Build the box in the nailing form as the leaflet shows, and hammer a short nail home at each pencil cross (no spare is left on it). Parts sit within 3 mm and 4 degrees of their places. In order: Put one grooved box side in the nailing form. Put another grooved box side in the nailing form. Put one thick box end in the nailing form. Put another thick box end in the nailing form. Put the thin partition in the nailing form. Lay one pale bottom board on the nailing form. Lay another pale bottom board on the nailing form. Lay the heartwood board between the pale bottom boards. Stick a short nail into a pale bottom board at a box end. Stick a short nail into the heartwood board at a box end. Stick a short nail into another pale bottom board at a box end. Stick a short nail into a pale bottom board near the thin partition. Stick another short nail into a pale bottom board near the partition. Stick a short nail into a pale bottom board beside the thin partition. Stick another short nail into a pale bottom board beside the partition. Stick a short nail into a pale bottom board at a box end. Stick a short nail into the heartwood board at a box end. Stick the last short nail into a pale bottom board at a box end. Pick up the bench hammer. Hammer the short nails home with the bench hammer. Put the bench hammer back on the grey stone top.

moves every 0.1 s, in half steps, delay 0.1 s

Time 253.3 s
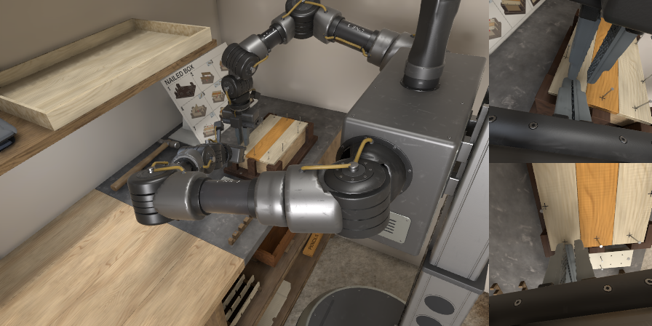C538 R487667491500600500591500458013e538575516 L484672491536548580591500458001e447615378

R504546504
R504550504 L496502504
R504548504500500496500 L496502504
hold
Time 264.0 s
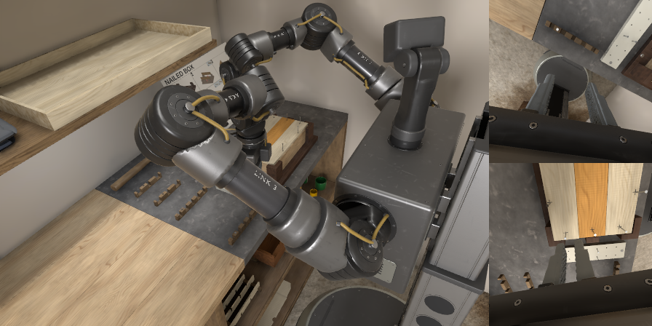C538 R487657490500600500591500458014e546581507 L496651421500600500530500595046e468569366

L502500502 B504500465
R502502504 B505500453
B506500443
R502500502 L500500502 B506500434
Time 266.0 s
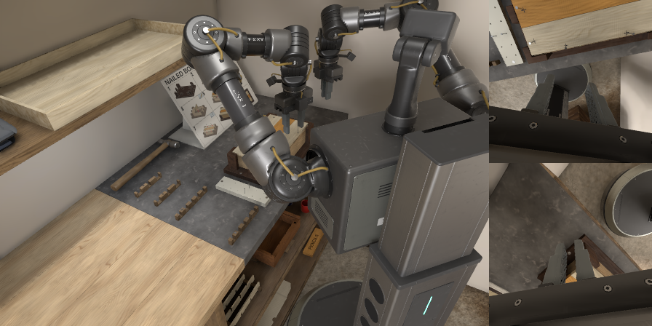C538 R564657541500600500543500410014e621581516 L527651482500600500584500555046e471569457

hold
L478498507506504504500
L448494512512508509500e486482465
L413492522523512515500e475472443
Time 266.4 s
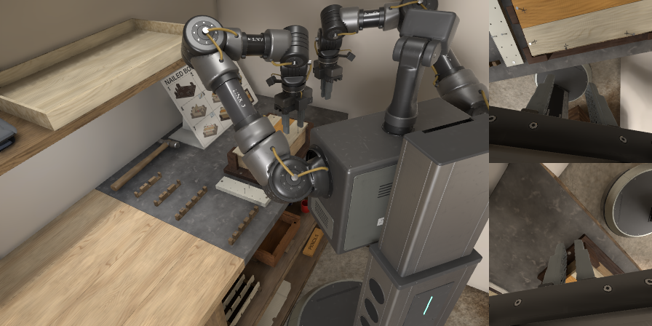C538 R564657541500600500543500410014e621581516 L527651482499600501584500554046e470569456

L391490529529516521500e471466427
L377488529531518525500e461474422
L373488528531522527500e453488424
L373490524531524527500e451496424
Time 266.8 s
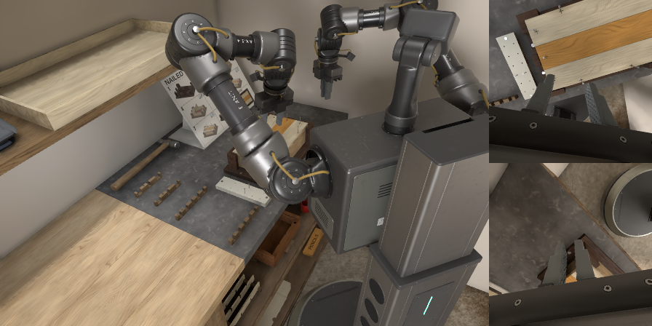C538 R564657541500600500543500410014e621581516 L507649487488598518589503546046e464564444

L371492522533526527500e441510423
L373494516533528529500
L372498512531532529500
L374502508529534529500
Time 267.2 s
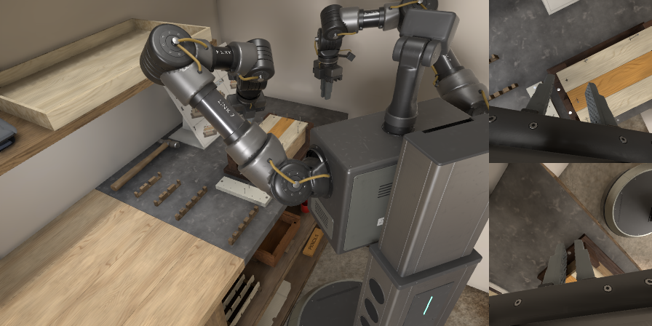C538 R564657541500600500543500410014e621581516 L483647491477588541594510532046e453566429

L374508504527536529500
L378514499525538529500e395634389
L384520495523540527500e402668374
L386526493519542523500
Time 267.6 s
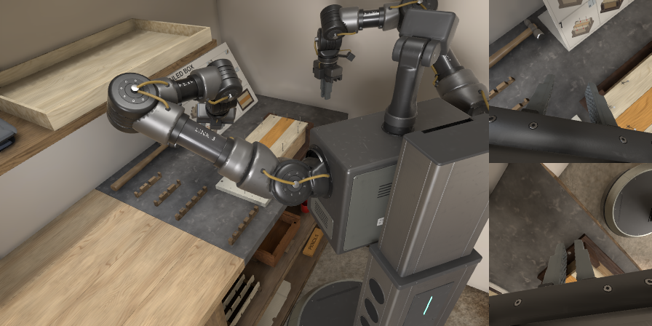C538 R564657541500600500543500410014e621581516 L459649492474575561596524511046e432586412

L388534493515544519500
L390544499511544514500
L396552507506542508500
L401556520502538500500
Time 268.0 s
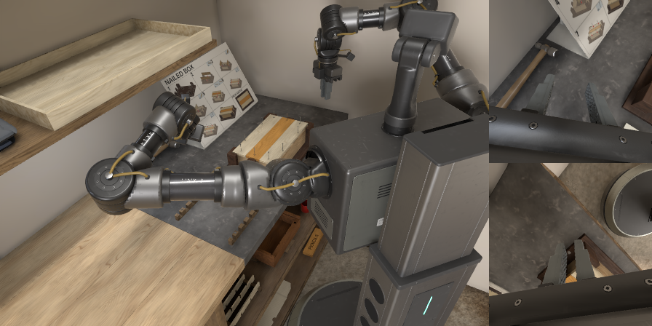C538 R564657541500600500543500410014e621581516 L438655491485565574592536487046e421622387

L407560532496536494500
L414560546491530486500
L419558560487524481500
L425554571485518477500
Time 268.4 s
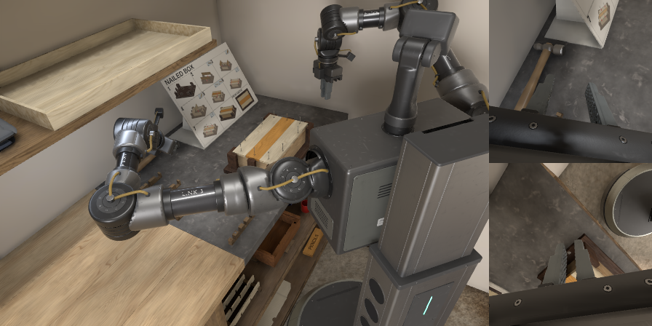C538 R564657541500600500543500410014e621581516 L419667496505567574588532464046e421629384

L431550577483514475500e498452640
L437546579481510475500e509466662
L445540578481506477500e522486673
L457530566483504481500e529494657
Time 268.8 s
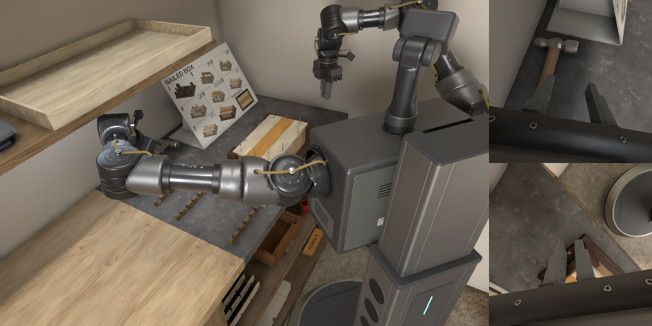C538 R564657541500600500543500410014e621581516 L405677509524572565587513453046e421619408

L474520551489502486500
L487510529494502492500
hold
hold
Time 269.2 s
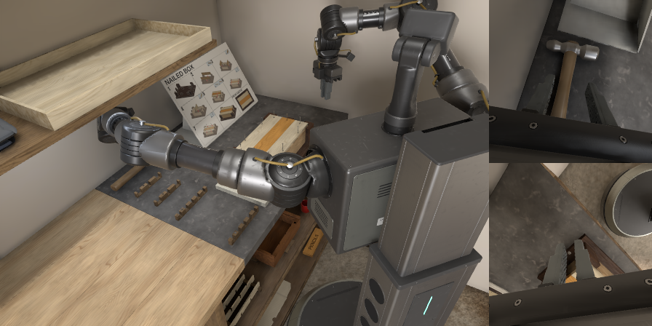C538 R564657541500600500543500410014e621581516 L398681519533574558587500450046e426619433

hold
hold
hold
hold
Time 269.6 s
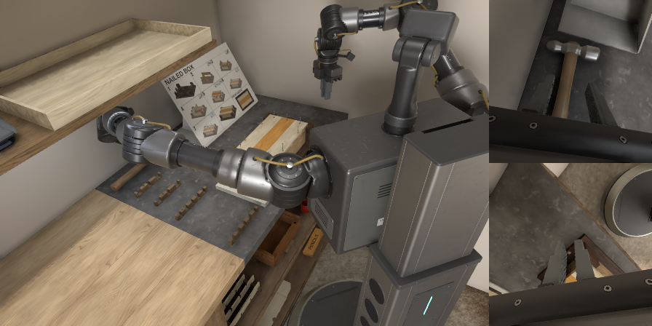C538 R564657541500600500543500410014e621581516 L398681519534574558587500450046e426619434

L502498502
hold
hold
hold
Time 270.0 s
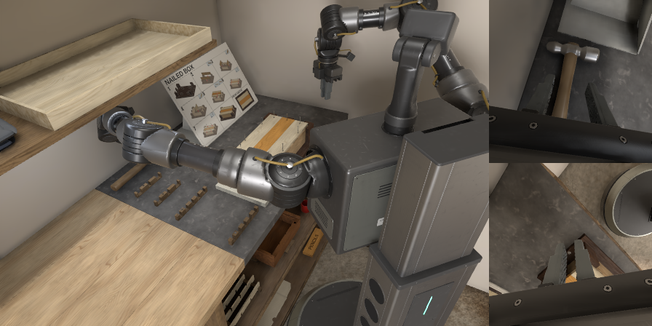C538 R564657541500600500543500410014e621581516 L399681520534574558587500450046e426619434

L502508506
L505520514500500498500
L509534522498500494500
L511542526498500494500
L511542528500500496500
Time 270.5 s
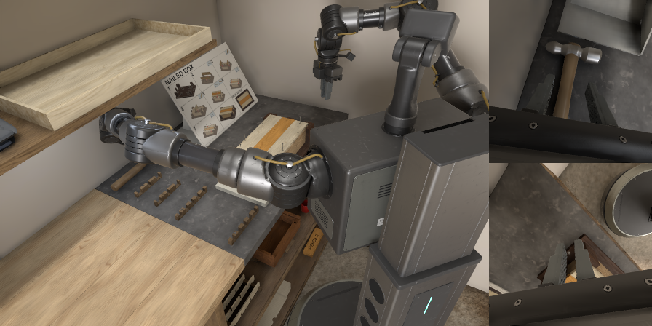C538 R564657541500600500543500410014e621581516 L399685522535574557587498450046e427622437

L513536525500500498500
L511526520
L511518516
L504510508
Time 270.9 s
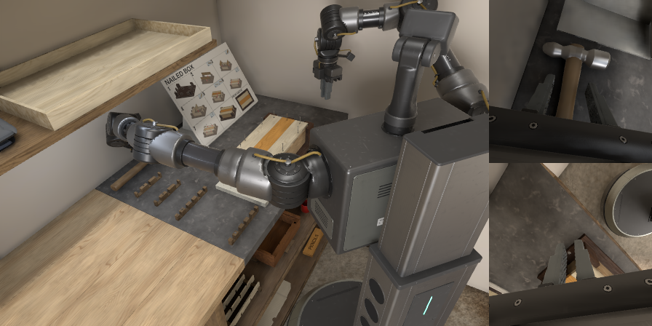C538 R564657541500600500543500410014e621581516 L402692527537574557586496450046e429627443

hold
L500500500
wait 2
L502500500500500500460
L500500500500500500460
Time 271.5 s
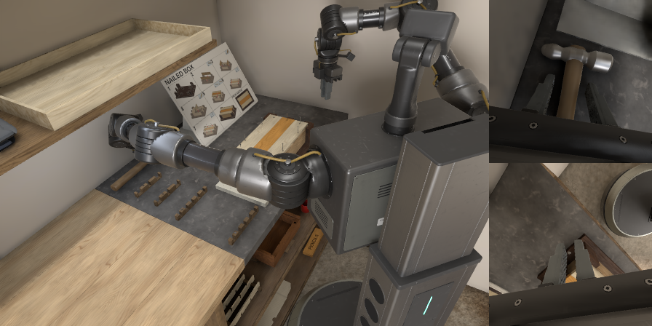C538 R564657541500600500543500410014e621581516 L402693528536574557587496450046e429628443

L500500498500500500460
L500500498500500500464
hold
hold
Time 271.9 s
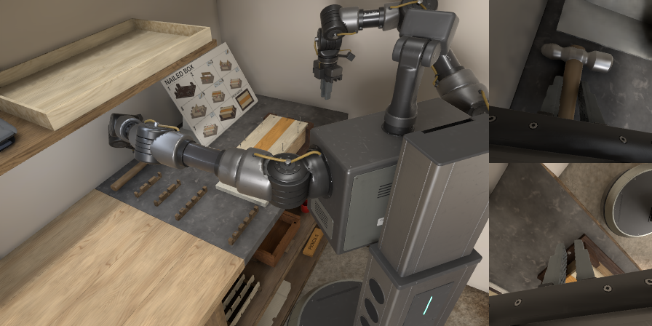C538 R564657541500600500543500410014e621581516 L402693528536574557587496450024e429628443

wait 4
L500484500
L500466500
L502436500
L504418498504500498500
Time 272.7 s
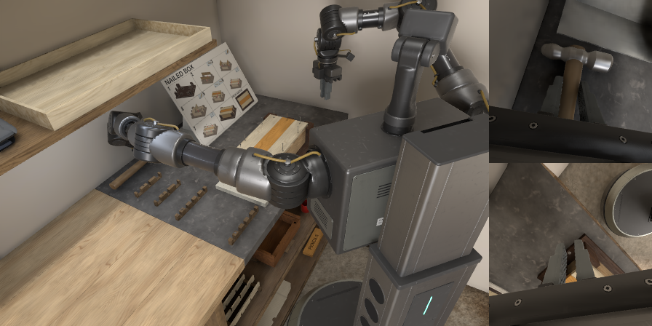C538 R564657541500600500543500410014e621581516 L402691528536574557587496450023e429627443

L509402488512500495500
L515404475520500491500
L520412463528500489500
L524426455531500487500
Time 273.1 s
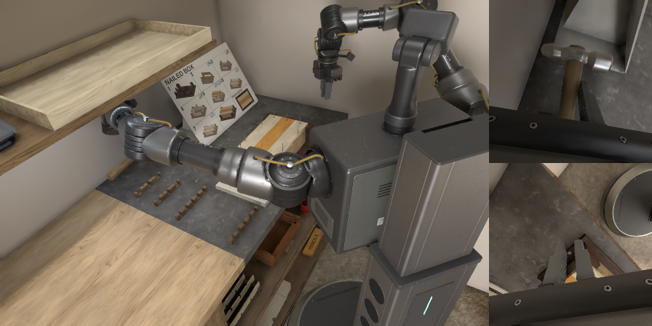C538 R564657541500600500543500410014e621581516 L404673525538568563587497450023e427618435

L522440459529502487500
L519454469524502489500
L511472485
L506488494
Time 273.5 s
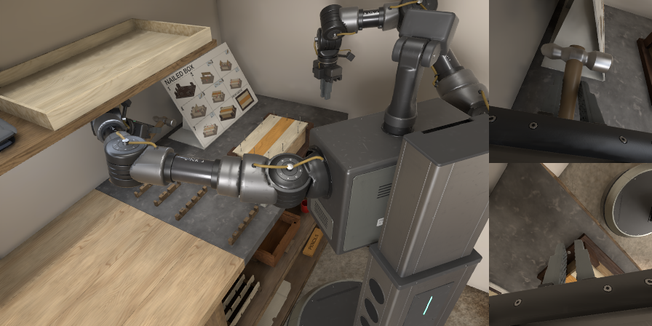C538 R564657541500600500543500410014e621581516 L408663518543553573586500449023e421621416

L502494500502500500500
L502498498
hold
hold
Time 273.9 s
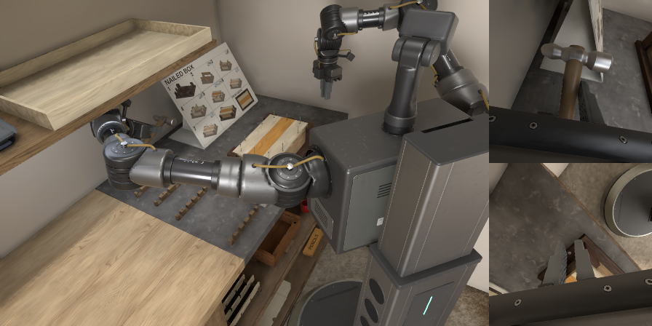C538 R564657541500600500543500410014e621581516 L408663518543553573586500449023e421621413

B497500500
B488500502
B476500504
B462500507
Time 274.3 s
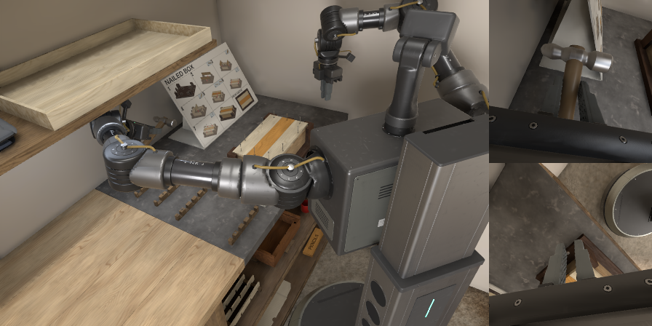C538 R564658539500600499543499410014e621581514 L408663516543553573586500450023e421621411

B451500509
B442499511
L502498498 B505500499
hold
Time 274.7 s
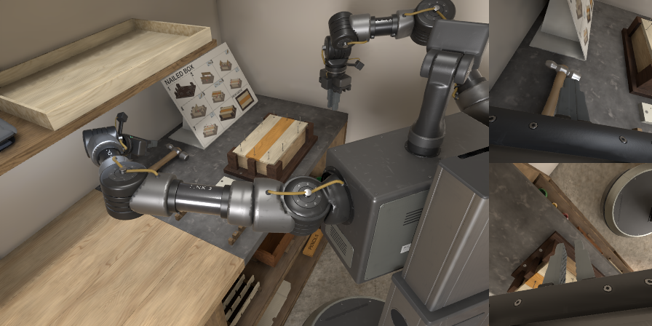C538 R567657518500600500546500411014e624581497 L412662490541552575588500452000e427621390

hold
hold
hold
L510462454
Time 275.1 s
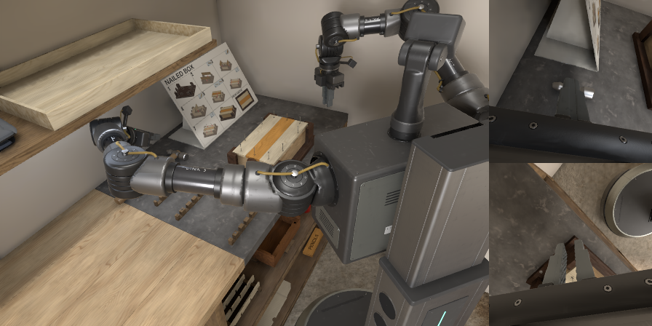C538 R565661535501600497543497410014e623582505 L410667511543554572587498450000e424622402

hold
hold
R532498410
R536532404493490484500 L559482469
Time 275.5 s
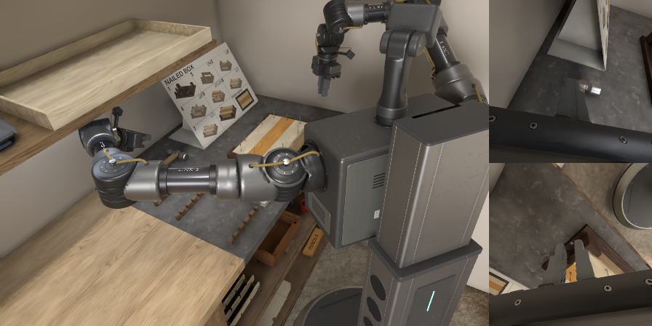C538 R561652539493600503541506409014e631576504 L403663505537552577590501456000e423623385

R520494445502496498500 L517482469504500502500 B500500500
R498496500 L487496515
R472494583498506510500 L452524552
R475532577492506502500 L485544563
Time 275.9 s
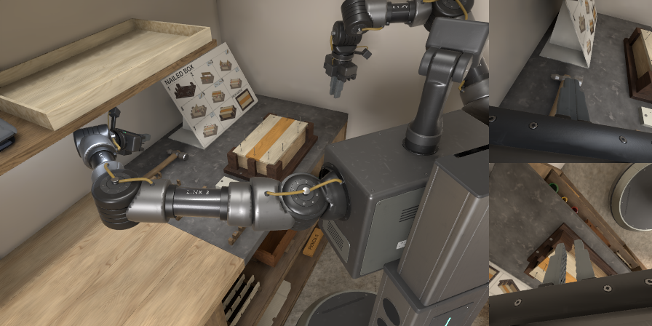C538 R566646523493599507543510410014e630576503 L407655493536549579589505456000e424622388

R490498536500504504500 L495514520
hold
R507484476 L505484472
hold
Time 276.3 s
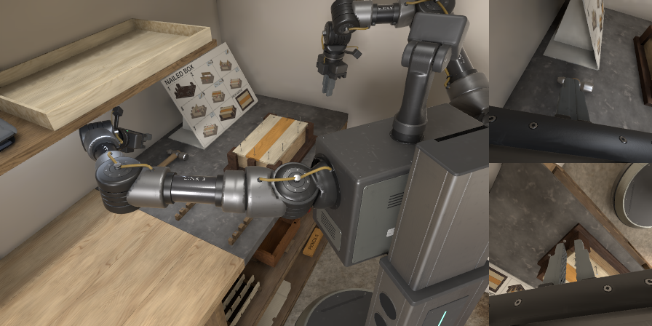C538 R564649532492599506541508409014e628577504 L406660500537551578589503455000e424622392

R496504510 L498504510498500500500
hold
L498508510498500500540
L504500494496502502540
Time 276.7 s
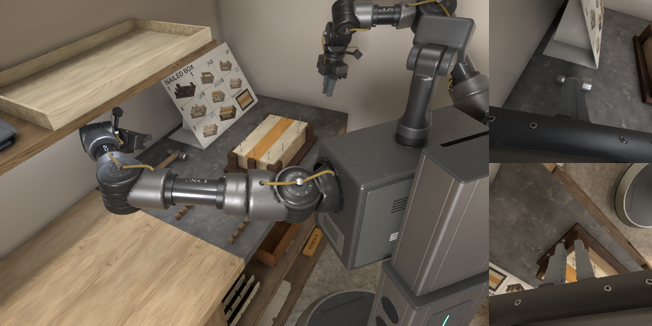C538 R563650533492600505540508409014e627578504 L405660501537551578589503455000e424622394

L506510494490504506540
L506534510478506511531
L505554520469508515500
L507560518463510518500
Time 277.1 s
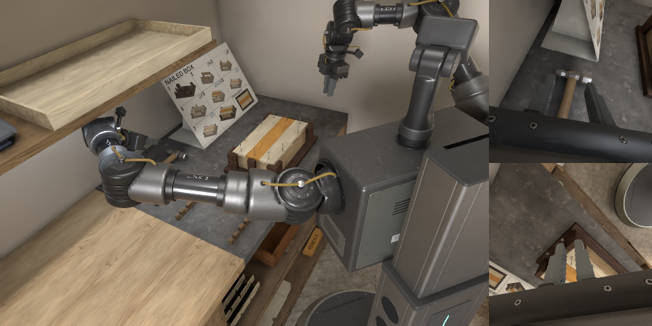C538 R564648531491599506541509409014e627578504 L406664501536560572588503453046e424620398

L509556512463510520500
L508554510463508520500
L506556510463508520500
L504552510467508517500e538494596
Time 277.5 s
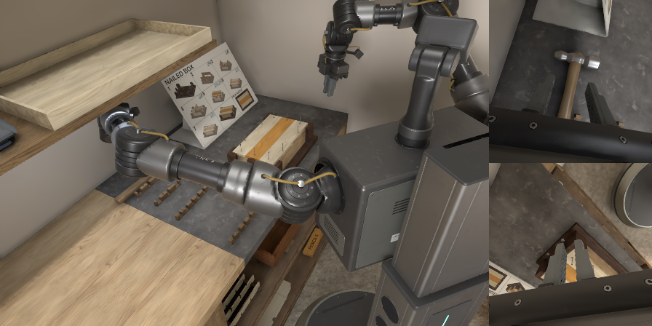C538 R564648531491599506540509409014e627578504 L408675503532579552585501447046e429613415

L504540508473506513500e534504583
L504524504484504509500
L502508502492502504500
hold
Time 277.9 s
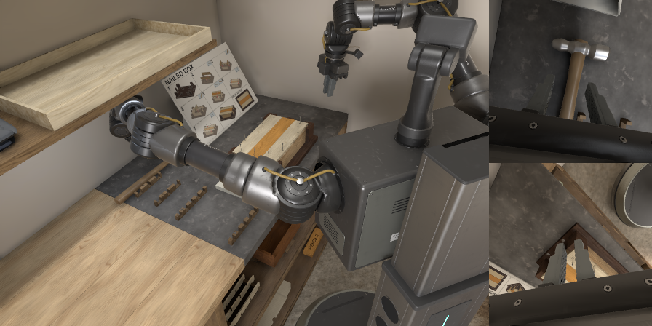C538 R564649532491599506540509409014e627578504 L408682505527588538582499443046e435613430

R500498500
L500500500
L502504500
L506512502
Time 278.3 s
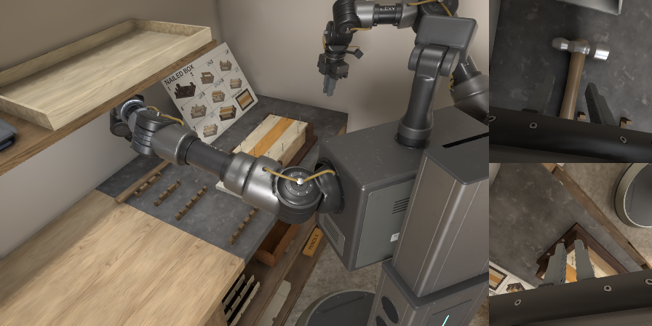C538 R564648532491599506540509409014e627578504 L408682505527589537582499443046e436613431

L512522503500498498500
L516532507
L519540511502498500500
L517540515502498500500
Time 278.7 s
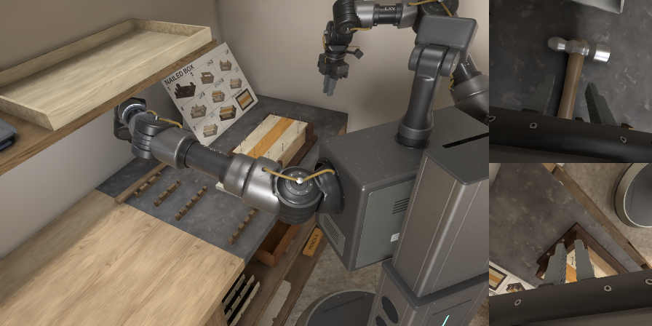C538 R564648532491599506540509409014e627578504 L411687506527589537583498444046e435615430

L513536513
L509528512
L506518510
L504510504
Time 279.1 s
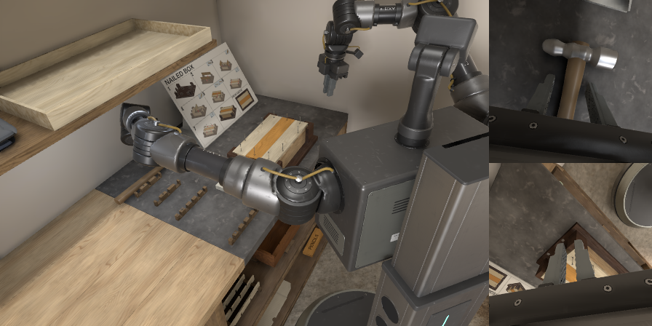C538 R564648532491599506540509409014e627578504 L413693509527588538583499445046e434619431

hold
hold
hold
L500498502500500500460
L500498502500500500460
